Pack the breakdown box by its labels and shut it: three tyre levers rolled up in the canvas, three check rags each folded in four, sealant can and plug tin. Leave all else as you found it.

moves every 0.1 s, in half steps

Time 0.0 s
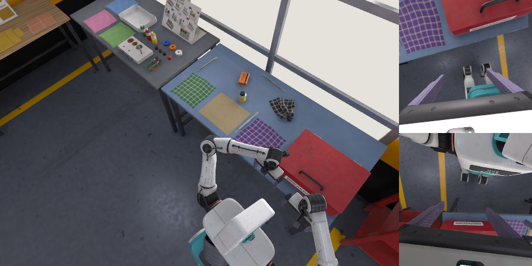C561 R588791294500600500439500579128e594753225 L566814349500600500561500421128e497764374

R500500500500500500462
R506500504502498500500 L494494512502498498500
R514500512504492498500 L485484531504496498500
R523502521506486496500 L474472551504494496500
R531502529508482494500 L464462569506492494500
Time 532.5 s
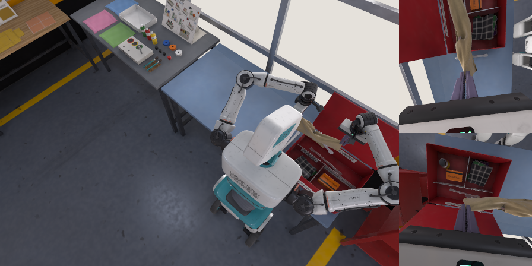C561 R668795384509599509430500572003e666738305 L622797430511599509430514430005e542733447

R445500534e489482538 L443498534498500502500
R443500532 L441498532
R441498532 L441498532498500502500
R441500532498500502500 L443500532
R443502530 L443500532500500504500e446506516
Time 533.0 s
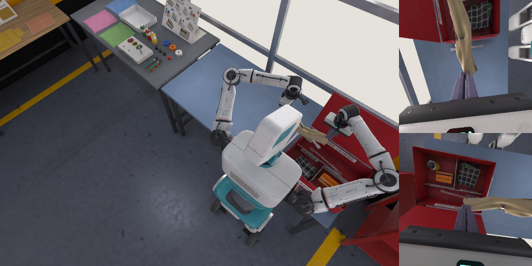C561 R651794395508599508430500572003e663733317 L605797440510599508429512430005e526735455

R443502530498500502500 L441500532500500504500e444504512
R441502530 L441500530e442508512
R441502530 L441502532498500502500e442514512
R441502530498500502500 L441502532e444514510
R441502530 L441502532498500504500
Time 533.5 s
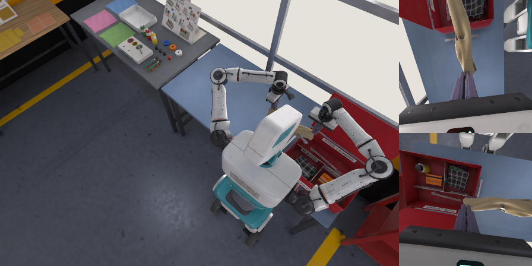C561 R635795403507600506430500572003e657730329 L589798449508599507429510430005e510738458

R443502530 L443500532
R443502530498500500500e467488545 L441500532
R441502530498500502500e463488545 L441500530500500502500
R441504530498500502500 L441504530
R441508526498500502500 L441508526498500504500
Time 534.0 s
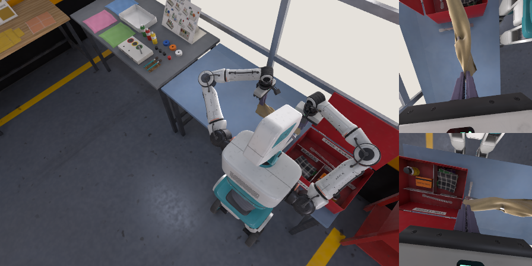C561 R619795412505600505430500572003e649728341 L573798457507600506429509430005e495744459

R441514522498500502500 L441514524
R440522516496500502500 L443520518498500504500
R442530510496500502500 L442528512496500504500e452526492
R444536504496500504500 L444534506496500504500
R446540500496500504500 L446538502496500504500
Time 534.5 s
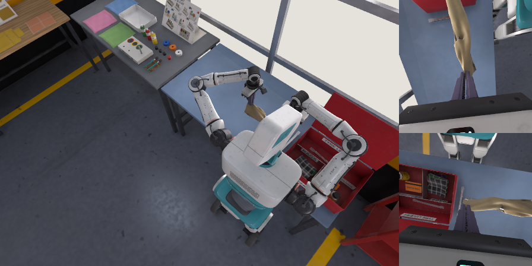C561 R604802416503600503430500571003e642730351 L557805461504600503428505430005e481752458

R450544498496500504500 L450542502496500506500
R454550498e483510525 L454546500
R462554497496500502500e483510525 L462552499498498504500
R468558495 L470554499
R478558495 L480554499
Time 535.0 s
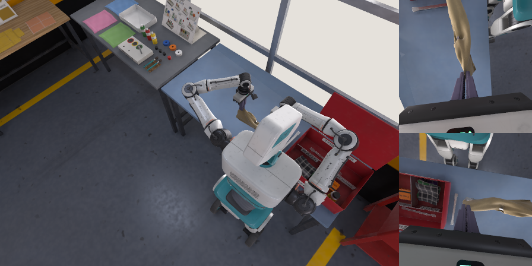C561 R592815416500600500430500571003e637733358 L546818461501600500429501430005e471762455

R488552494 L488550496
R492542494 L492540498
R496532494 L494530500
R498520496 L498516500
L500504500
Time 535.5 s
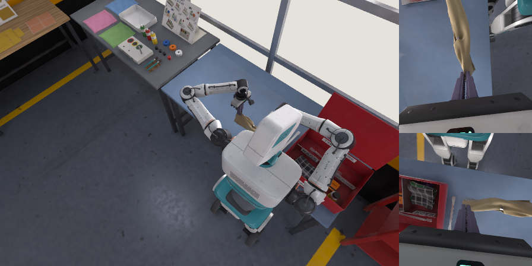C561 R590825416500600500430500571003e637737361 L543828461501600500429501430005e468766454

hold
hold
hold
hold
hold
